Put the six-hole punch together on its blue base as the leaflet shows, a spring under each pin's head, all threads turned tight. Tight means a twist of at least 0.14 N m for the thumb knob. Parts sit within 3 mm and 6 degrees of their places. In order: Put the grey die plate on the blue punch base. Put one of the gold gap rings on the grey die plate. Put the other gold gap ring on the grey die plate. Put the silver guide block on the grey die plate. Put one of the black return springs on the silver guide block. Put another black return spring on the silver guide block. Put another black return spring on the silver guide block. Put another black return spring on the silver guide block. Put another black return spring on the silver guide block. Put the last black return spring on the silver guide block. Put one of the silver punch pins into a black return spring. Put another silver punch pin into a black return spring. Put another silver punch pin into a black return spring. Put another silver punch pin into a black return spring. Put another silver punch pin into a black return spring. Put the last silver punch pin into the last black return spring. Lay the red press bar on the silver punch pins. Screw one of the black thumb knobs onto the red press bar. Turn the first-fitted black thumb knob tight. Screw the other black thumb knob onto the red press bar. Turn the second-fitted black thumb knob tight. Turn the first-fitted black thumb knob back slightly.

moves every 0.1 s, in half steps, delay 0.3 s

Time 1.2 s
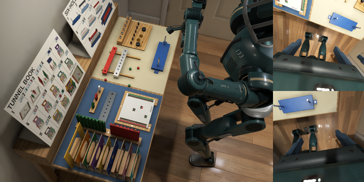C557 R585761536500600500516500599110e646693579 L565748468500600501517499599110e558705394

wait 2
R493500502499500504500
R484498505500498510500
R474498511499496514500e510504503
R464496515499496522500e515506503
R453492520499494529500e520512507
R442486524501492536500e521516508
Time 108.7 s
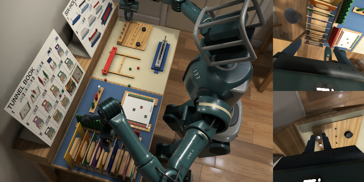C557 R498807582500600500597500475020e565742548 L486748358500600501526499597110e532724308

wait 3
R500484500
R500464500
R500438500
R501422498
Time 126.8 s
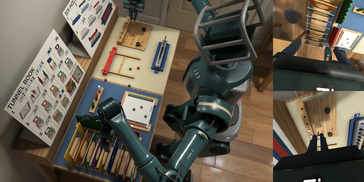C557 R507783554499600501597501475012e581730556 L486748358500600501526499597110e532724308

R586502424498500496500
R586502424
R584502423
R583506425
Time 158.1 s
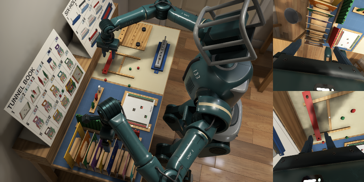C557 R472795494501600500597499475039e541736526 L486748358500600501526499597110e532724308

R500502500
hold
hold
hold
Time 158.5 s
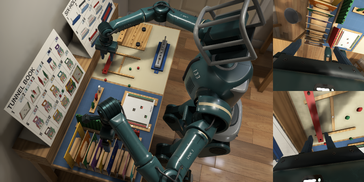C557 R471799494500600500597500475039e540738524 L486748358500600501526499597110e532724308

hold
R503508510
R505518521
R508528536
R511536543
R508546536
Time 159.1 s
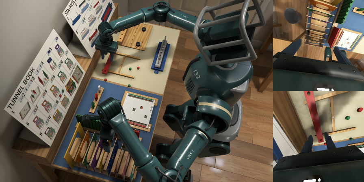C557 R471799494500600500597500475039e540738525 L486748358500600501526499597110e532724308

R503548522
R503540510
R500526503
R500514500
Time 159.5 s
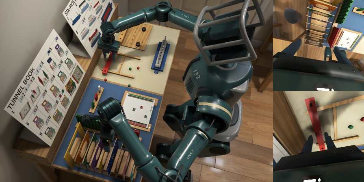C557 R473808502500600500597500475039e543743528 L486748358500600501526499597110e532724308

hold
hold
hold
R500500500500502500461
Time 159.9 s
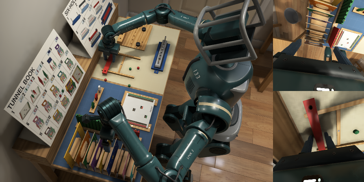C557 R473813503500600500597500475039e543745528 L486748358500600501526499597110e532724308

hold
hold
hold
hold
hold
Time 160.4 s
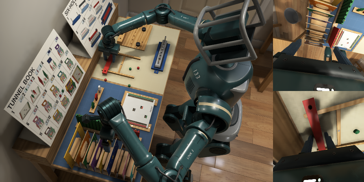C557 R473813503500600500597500474039e543745528 L486748358500600501526499597110e532724308

hold
hold
R500490500
R500472500
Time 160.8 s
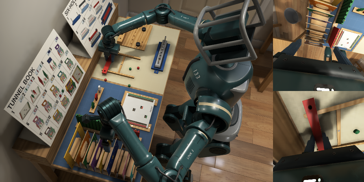C557 R473813503500600500597500474025e543745528 L486748358500600501526499597110e532724308

R500444500
R501416498
R516408499499498502500
R542414501e532454541
R574438505e553462556
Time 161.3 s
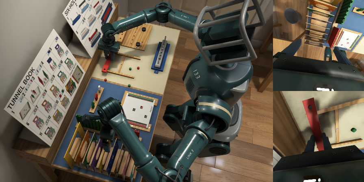C557 R473808503500600500597500474025e543742529 L486748358500600501526499597110e532724308

R597466507
R610488506
R612490506500500497500
R615492505
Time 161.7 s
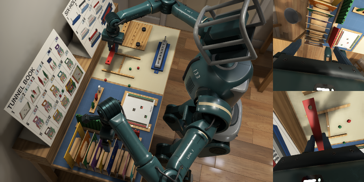C557 R481791503499600500597501475025e550733537 L486748358500600501526499597110e532724308

R615492505
R614492507
R614492507
R608498505e586494529
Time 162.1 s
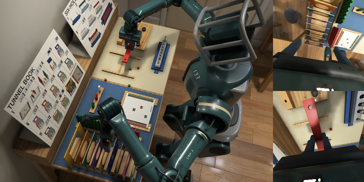C557 R504788505499600500597501475025e566732549 L486748358500600501526499597110e532725308

R601504505501500498500
R578512503
R544522500
R517524500
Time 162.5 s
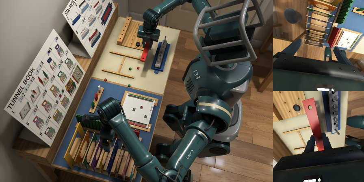C557 R530787506499600500597501475025e588732558 L486748358500600501526499597110e532725308

R504514501
hold
hold
hold
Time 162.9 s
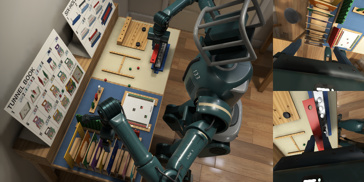C557 R538790506500600500597500475025e593734559 L486748358500600501526499597110e532725308

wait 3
R508500506
R517500515
R525500523
R529500529501500498500
R532502531
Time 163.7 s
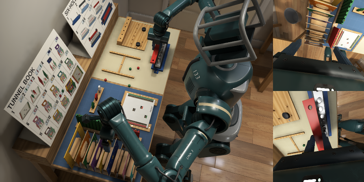C557 R539791507500600500597500475025e594734559 L486748358500600501526499597110e532725308

R532506531
R522518521
R510526507
R502524501
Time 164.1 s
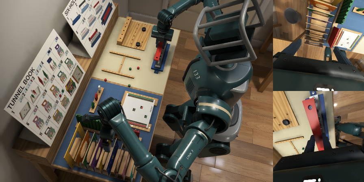C557 R545791513500600500597500475025e603734560 L486748358500600501526499597110e532725308

R500516500
R500508500
hold
hold
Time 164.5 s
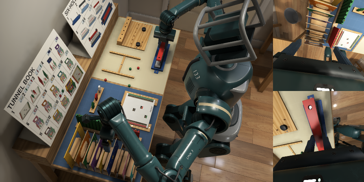C557 R548796515501600500597499475025e608736559 L486748358500600501526499597110e532725308

hold
R502502497
R502502494
hold
hold
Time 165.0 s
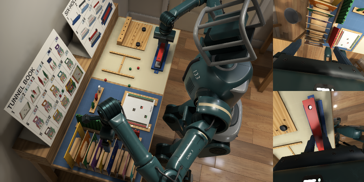C557 R548797515501600502597500475025e607736559 L486748358500600501526499597110e532725308

R500500497
R499500502
R498498503
R496498505
hold
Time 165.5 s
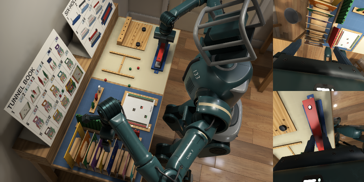C557 R548797515500600501597500475025e608736559 L486748358500600501526499597110e532725308

R497498500
R498500499
hold
hold
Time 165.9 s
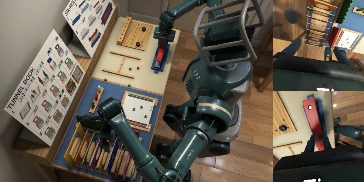C557 R548797515501600500597499475025e608736559 L486748358500600501526499597110e532725308

hold
R500502500
R500506500
R500508500
R500506500
hold
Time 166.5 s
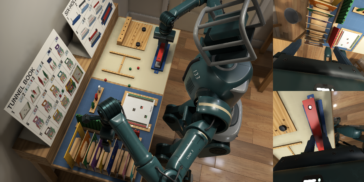C557 R548797515501600500597499475025e608736559 L486748358500600501526499597110e532725308

hold
R500502500502500501512
hold
hold
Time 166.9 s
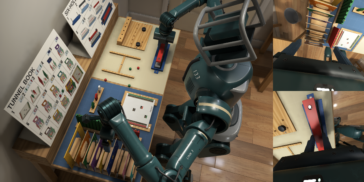C557 R548798515500600500597500475025e608736559 L486748358500600501526499597110e532725308

hold
R500498500
R498482503
R494466511500502500500
